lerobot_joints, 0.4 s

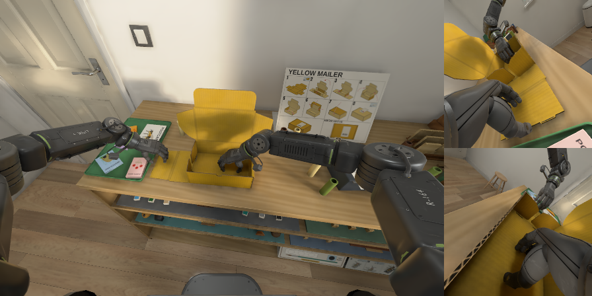R joints 72 32 -97 86 97 -39 -35, 510 -36 14, 0 1 -100, 19 98 1, 47, tips 13 10 104, 17 68 105, 3 72 104, -10 74 102, -23 75 91. L joints 83 48 -114 67 -34 53 86, 545 263 30, 1 -7 -100, -10 99 -7, 40, tips 13 -13 105, 18 -65 106, 4 -66 106, -11 -66 102, -23 -68 92. Torso joints 765. Base. Head 0 49. Camera 129 1 583, 66 0 -75, 0 -100 0
{"right_j1.pos": 71.8, "right_j2.pos": 32.3, "right_j3.pos": -97.3, "right_j4.pos": 86.0, "right_j5.pos": 96.7, "right_j6.pos": -39.1, "right_j7.pos": -34.9, "right_grip.pos": 58, "right_thumb_x.pos": 12.7, "right_thumb_y.pos": 10.4, "right_thumb_z.pos": 103.7, "right_index_x.pos": 17.3, "right_index_y.pos": 67.5, "right_index_z.pos": 104.8, "right_middle_x.pos": 3.5, "right_middle_y.pos": 72.0, "right_middle_z.pos": 104.5, "right_ring_x.pos": -10.4, "right_ring_y.pos": 73.9, "right_ring_z.pos": 102.0, "right_little_x.pos": -23.5, "right_little_y.pos": 75.3, "right_little_z.pos": 91.1, "left_j1.pos": 83.1, "left_j2.pos": 48.3, "left_j3.pos": -114.3, "left_j4.pos": 66.9, "left_j5.pos": -33.6, "left_j6.pos": 53.4, "left_j7.pos": 86.0, "left_grip.pos": 49, "left_thumb_x.pos": 12.6, "left_thumb_y.pos": -13.2, "left_thumb_z.pos": 104.6, "left_index_x.pos": 17.8, "left_index_y.pos": -65.5, "left_index_z.pos": 105.6, "left_middle_x.pos": 3.7, "left_middle_y.pos": -65.6, "left_middle_z.pos": 105.6, "left_ring_x.pos": -10.5, "left_ring_y.pos": -66.3, "left_ring_z.pos": 101.9, "left_little_x.pos": -23.1, "left_little_y.pos": -67.9, "left_little_z.pos": 91.9, "t1.pos": 765.3, "forward.pos": 0.0, "left.pos": 0.0, "turn_left.pos": 0.0, "pan.pos": -0.1, "tilt.pos": 48.7}

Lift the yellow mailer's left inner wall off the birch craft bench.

{"right_j1.pos": 70.9, "right_j2.pos": 31.9, "right_j3.pos": -97.5, "right_j4.pos": 84.9, "right_j5.pos": 96.7, "right_j6.pos": -38.8, "right_j7.pos": -35.8, "right_grip.pos": 66, "right_thumb_x.pos": 12.2, "right_thumb_y.pos": 6.7, "right_thumb_z.pos": 104.1, "right_index_x.pos": 17.5, "right_index_y.pos": 71.5, "right_index_z.pos": 105.3, "right_middle_x.pos": 3.5, "right_middle_y.pos": 72.9, "right_middle_z.pos": 104.8, "right_ring_x.pos": -10.4, "right_ring_y.pos": 73.7, "right_ring_z.pos": 102.0, "right_little_x.pos": -23.5, "right_little_y.pos": 76.0, "right_little_z.pos": 91.3, "left_j1.pos": 80.4, "left_j2.pos": 46.7, "left_j3.pos": -113.3, "left_j4.pos": 63.2, "left_j5.pos": -32.2, "left_j6.pos": 54.1, "left_j7.pos": 84.1, "left_grip.pos": 50, "left_thumb_x.pos": 12.5, "left_thumb_y.pos": -13.4, "left_thumb_z.pos": 104.6, "left_index_x.pos": 17.8, "left_index_y.pos": -65.3, "left_index_z.pos": 105.8, "left_middle_x.pos": 3.7, "left_middle_y.pos": -65.6, "left_middle_z.pos": 105.7, "left_ring_x.pos": -10.5, "left_ring_y.pos": -66.2, "left_ring_z.pos": 101.8, "left_little_x.pos": -23.0, "left_little_y.pos": -67.3, "left_little_z.pos": 91.9, "t1.pos": 764.5, "forward.pos": 0.0, "left.pos": 0.0, "turn_left.pos": 0.0, "pan.pos": -0.2, "tilt.pos": 48.6}
